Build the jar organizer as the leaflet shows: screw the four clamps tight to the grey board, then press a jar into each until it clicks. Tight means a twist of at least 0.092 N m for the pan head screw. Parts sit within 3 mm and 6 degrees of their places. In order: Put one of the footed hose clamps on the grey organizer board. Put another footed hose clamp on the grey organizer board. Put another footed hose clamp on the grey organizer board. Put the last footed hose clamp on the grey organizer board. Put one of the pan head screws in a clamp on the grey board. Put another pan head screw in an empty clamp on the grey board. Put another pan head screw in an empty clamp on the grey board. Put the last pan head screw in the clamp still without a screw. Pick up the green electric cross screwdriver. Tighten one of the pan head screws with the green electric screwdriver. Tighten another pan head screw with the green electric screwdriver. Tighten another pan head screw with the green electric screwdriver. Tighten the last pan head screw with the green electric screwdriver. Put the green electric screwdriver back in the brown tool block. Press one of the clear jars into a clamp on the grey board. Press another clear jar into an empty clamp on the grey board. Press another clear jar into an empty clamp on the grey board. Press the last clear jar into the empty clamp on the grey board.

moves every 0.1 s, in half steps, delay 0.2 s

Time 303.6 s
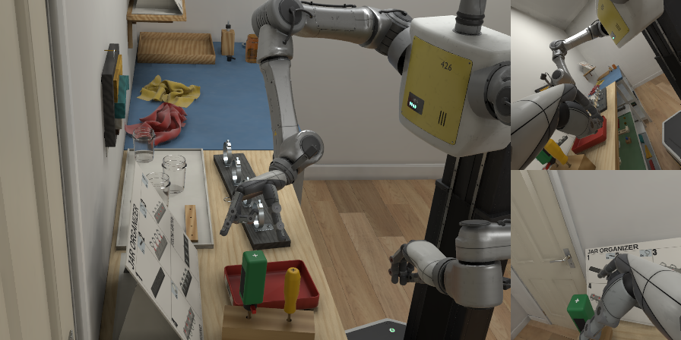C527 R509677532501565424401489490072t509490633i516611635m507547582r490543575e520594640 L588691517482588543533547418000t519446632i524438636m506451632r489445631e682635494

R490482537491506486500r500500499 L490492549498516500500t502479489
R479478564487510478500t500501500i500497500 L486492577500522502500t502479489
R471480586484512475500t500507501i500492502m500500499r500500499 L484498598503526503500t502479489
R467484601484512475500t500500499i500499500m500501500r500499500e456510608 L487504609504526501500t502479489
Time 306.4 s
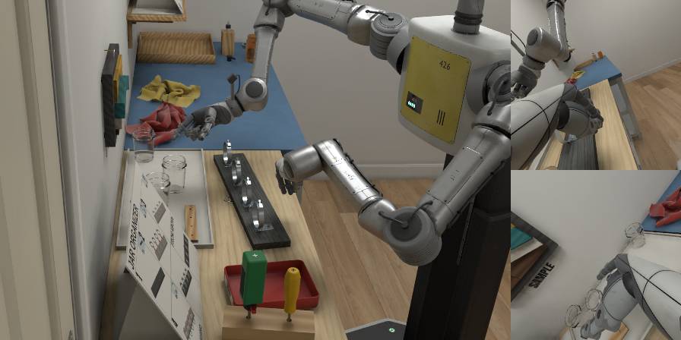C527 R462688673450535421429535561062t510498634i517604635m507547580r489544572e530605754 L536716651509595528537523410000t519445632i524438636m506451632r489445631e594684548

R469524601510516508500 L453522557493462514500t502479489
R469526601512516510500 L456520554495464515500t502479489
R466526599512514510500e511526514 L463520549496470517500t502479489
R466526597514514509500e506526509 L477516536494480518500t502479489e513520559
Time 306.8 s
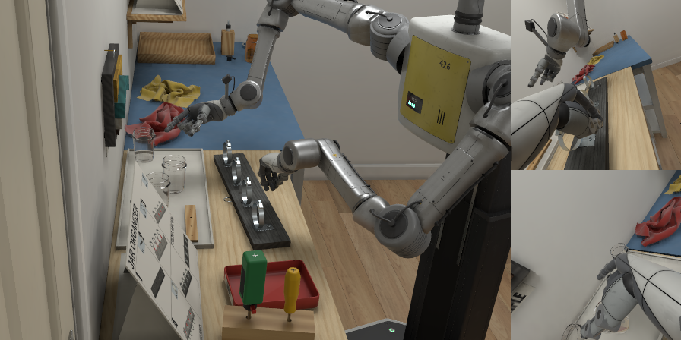C527 R454694695439537430434526571062t510498634i517604635m507547580r489544572e533607758 L525721664496597523559521422000t519445632i524438636m506451632r489445631e596693567

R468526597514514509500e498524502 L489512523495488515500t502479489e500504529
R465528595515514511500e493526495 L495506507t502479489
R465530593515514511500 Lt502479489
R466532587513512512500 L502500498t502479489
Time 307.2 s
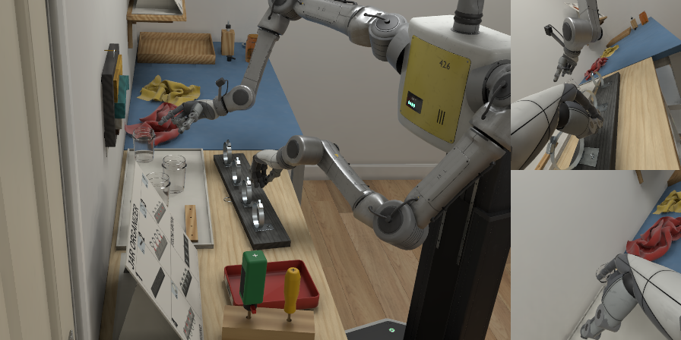C527 R446701717430539440440514579062t510498634i517604635m507547580r489544572e534612760 L520724672483597519566525429000t519445632i524438636m506451632r489445631e597695575

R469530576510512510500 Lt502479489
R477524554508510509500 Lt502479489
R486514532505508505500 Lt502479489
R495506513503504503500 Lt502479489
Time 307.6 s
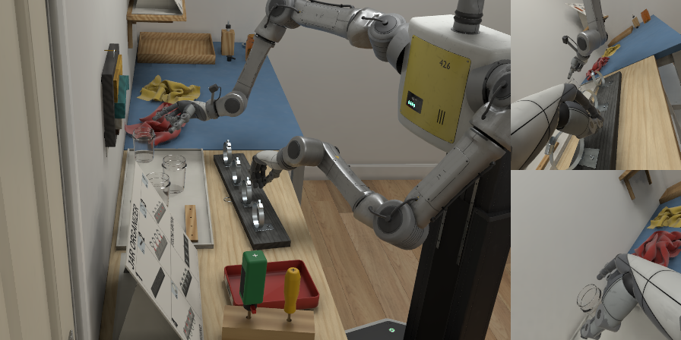C527 R437708736422538449446502584062t510498634i517604635m507547580r489544572e532619758 L519724672483597519566525429000t519445632i524438636m506451632r489445631e597695575

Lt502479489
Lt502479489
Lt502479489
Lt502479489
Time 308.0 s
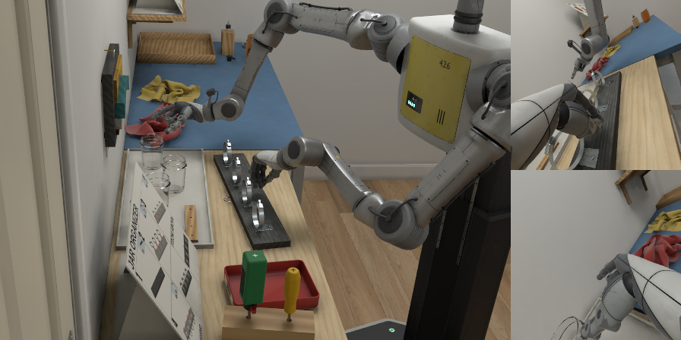C527 R436709738421537451447500585062t510498634i517604635m507547580r489544572e532621757 L520724672483597519566526429000t519445632i524438636m506451632r489445631e597695575

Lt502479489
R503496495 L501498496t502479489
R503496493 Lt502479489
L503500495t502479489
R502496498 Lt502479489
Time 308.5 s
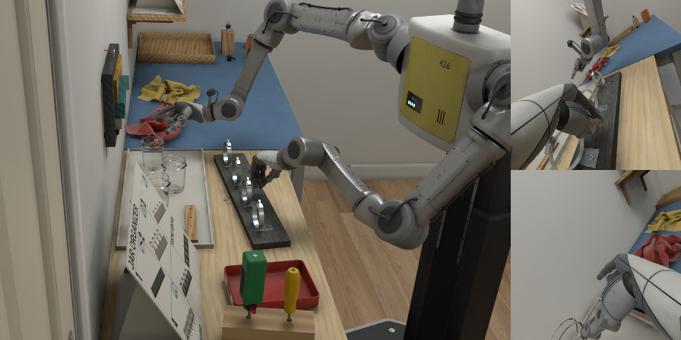C527 R436709738421537451448500585062t510498634i517604635m507547580r489544572e532621757 L519724671483597519566525429000t519445632i524438636m506451632r489445631e597695575

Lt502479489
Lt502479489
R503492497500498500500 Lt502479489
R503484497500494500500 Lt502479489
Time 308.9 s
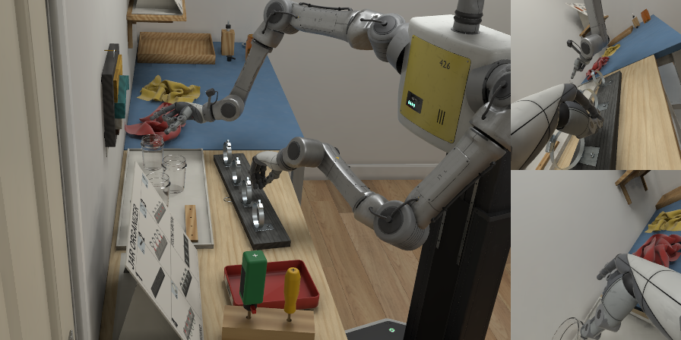C527 R436709737421537451448500585062t510498634i517604635m507547580r489544572e532621757 L519724671483597519566526429000t519445632i524438636m506451632r489445631e598695575

R505476495500486500500 Lt502479489
R507474492500478500500 Lt502479489
R509476492500474500500 Lt502479489
R510484490500470500500 Lt502479489
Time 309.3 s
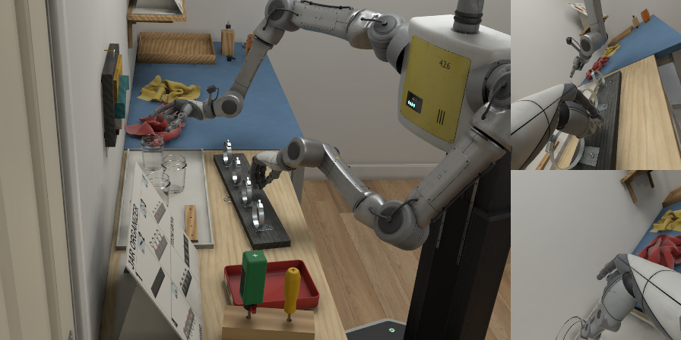C527 R437706736426537444440500580062t510497634i517604635m507547580r489544572e533618759 L519724671483597519566526429000t519445632i524438636m506451632r489445631e598695575

R510490488500466500500 Lt502479489
R509500486500464500500e487504488 Lt502479489
R509508486502466500500 Lt502479489
R507514484502470498500 Lt502479489
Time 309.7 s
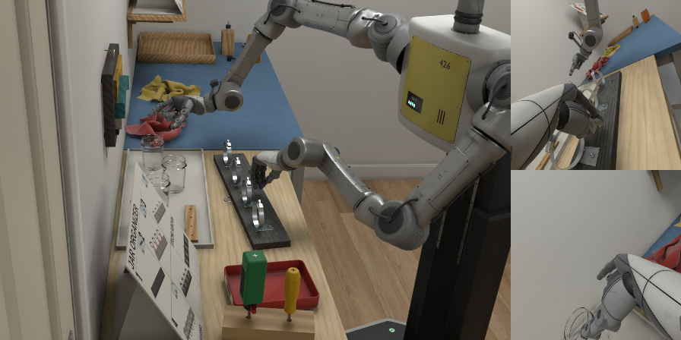C527 R439705733443537427421500561062t510497634i517604635m507547580r489544572e534617759 L520724671483597519566525429000t519445632i524438636m506451632r489445631e598695575

R505516485500476498500 Lt502479489
R503518485500482500500 Lt502479489
R502514489500490500500 Lt502479489
R503506493500496500500 Lt502479489
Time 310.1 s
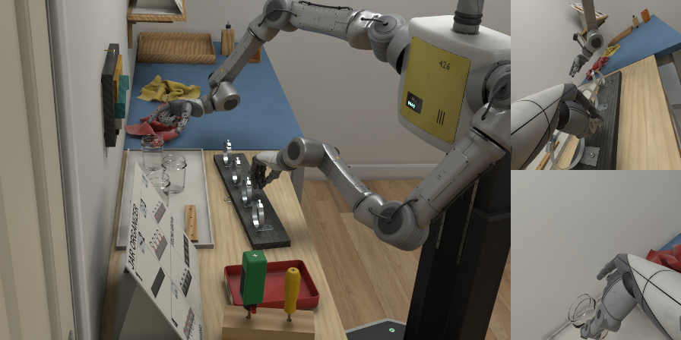C527 R440708730455537419413500549062t510497634i517604635m507547580r489544572e530620756 L519724671483597519566525429000t519445632i524438636m506451632r489445631e597696574

Lt502479489
Lt502479489
Lt502479489
Lt502479489
Lt502479489
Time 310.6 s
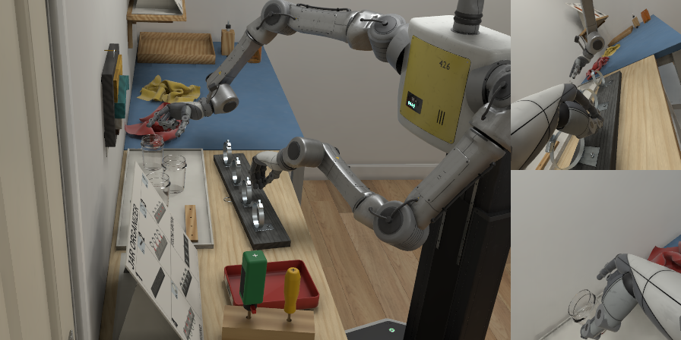C527 R440709729456537418412500547062t510497634i517604635m507547580r489544572e530622755 L519724671483597519566525429000t519445632i524438636m506451632r489445631e597696574

R496502489 Lt502479489
R489508476 Lt502479489
R485512466502500502500 Lt502479489
R482512465 Lt502479489
R484512465 Lt502479489
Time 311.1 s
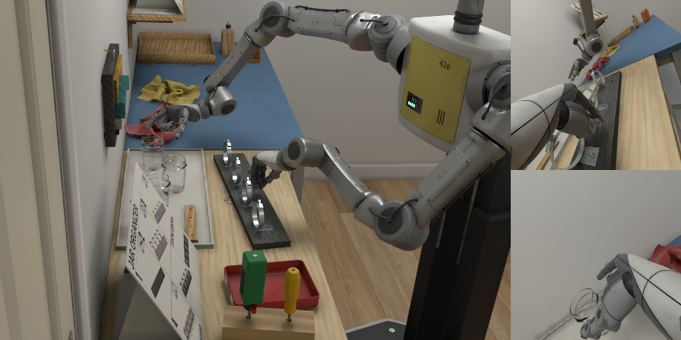C527 R437712724456538418412500547062t510497634i517604635m507547580r489544572e528624753 L519724671483597519566525429000t519445632i524438636m506451632r489445631e597696574

R487510470 Lt502479489
R493508475 Lt502479489
R494504483 Lt502479489
Lt502479489
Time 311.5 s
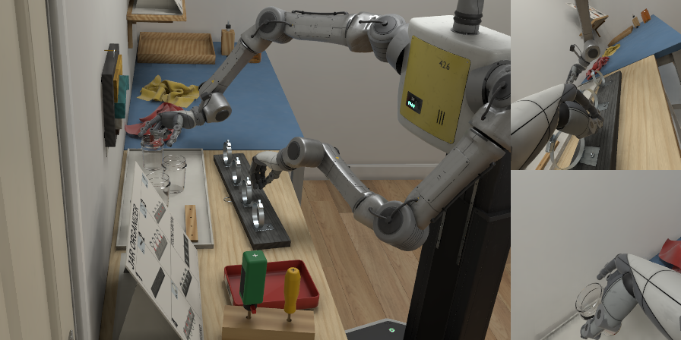C527 R434714718456538418412499547062t510497634i517604635m507547580r489544572e525627749 L519724671483597519566525429000t519445632i524438636m506451632r489445631e597696575

R501498496 Lt502479489
Rt500502500i499498500 Lt502479489
Rt501505500i500494500 Lt502479489
Rt501505500i500494500 Lt502479489
Rt501505500i500494500 Lt502479489
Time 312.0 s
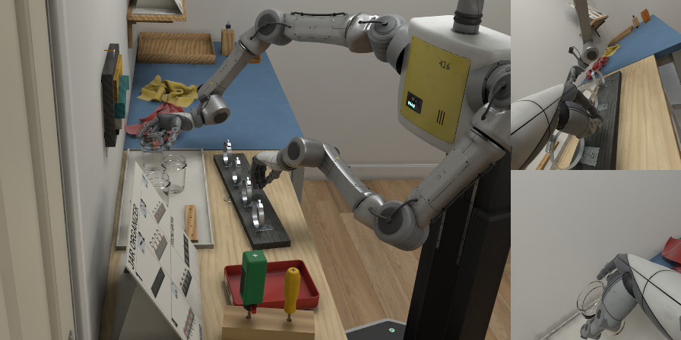C527 R433715717456538418412499547060t510499634i516603635m507547580r489544572e525628748 L519724671483597519566525429000t519445632i524438636m506451632r489445631e597696575

Rt501505500i500494500 Lt502479489
Rt501505500i500494500 Lt502479489
Rt501505500i500494500 Lt502479489
Rt501505500i500494500 Lt502479489
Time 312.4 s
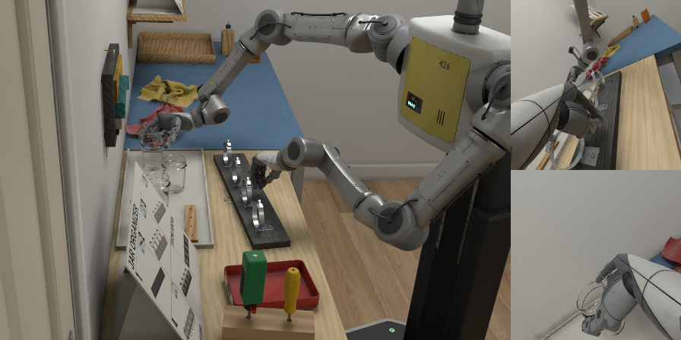C527 R433715717456538418412499547047t511507634i516593635m507547580r489544572e525628748 L519724671483597519566525429000t519445632i524438636m506451632r489445631e597696575

Rt501505500i500494500 Lt502479489
Rt500502500i500497500 Lt502479489
Rt501514499i501486499m500500498r500500498 Lt502479489
Rt501526498i502475497m500500496r500500497 Lt502479489
Rt502532496i503470495r500500497 Lt502479489
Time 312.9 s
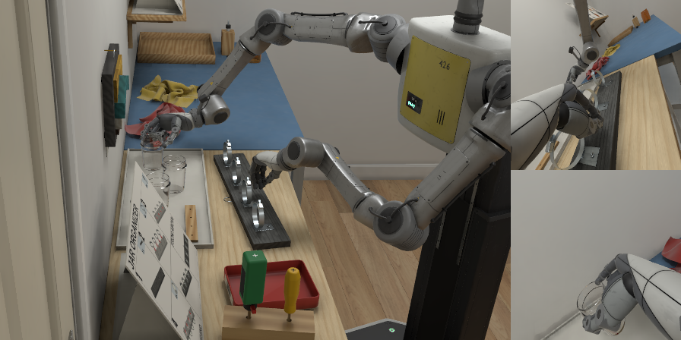C527 R433715717456538418412499547042t512510633i516588635m507547579r489544570e525628749 L519724671483597519566525429000t519445632i524438636m506451632r489445631e597696575

Rt502531496m500500497r500500497 Lt502479489
Rt502533494i503471493m500500497r500500497 Lt502479489
R502498500t502532494m500500497r500500497 Lt502479489
R502492500t502532494m500500497r500500497 Lt502479489
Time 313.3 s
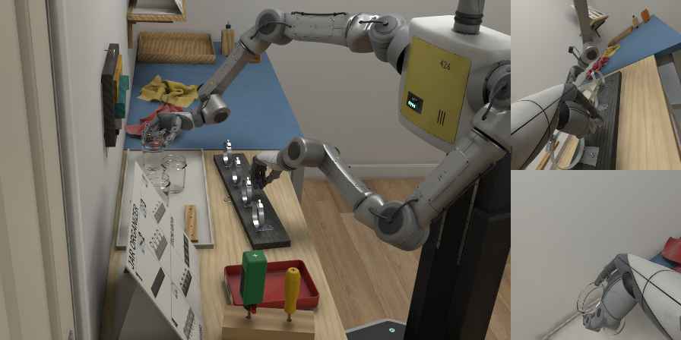C527 R433714717456538418412500547038t512512634i517586635m507547574r489544566e525628748 L520724671483597519566526429000t519445632i524438636m506451632r489445631e597696575

R502486500t502532494m500500497r500501497 Lt502479489
R503478497t502532494m500500497r500501497 Lt502479489
R503472497t502532494i503470493m500500497r500501497 Lt502479489
R504470499t502532494m500501497 Lt502479489
